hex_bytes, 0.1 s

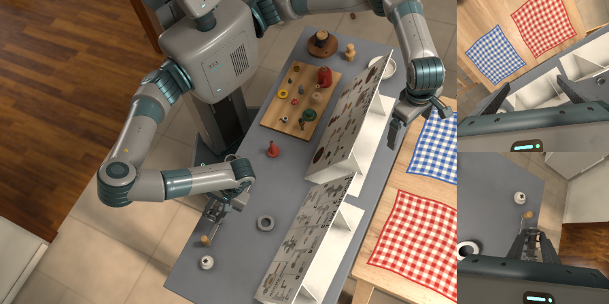R -322 1374 526, -51 85 -13, -82 -43 38, 36. L 286 1190 669, 0 100 0, -78 0 -63, 128. Base. Camera 2275, -17 86 47, 98 19 0

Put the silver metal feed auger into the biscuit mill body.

7F48097F07B38B2808CC7800800800800800800000800800800
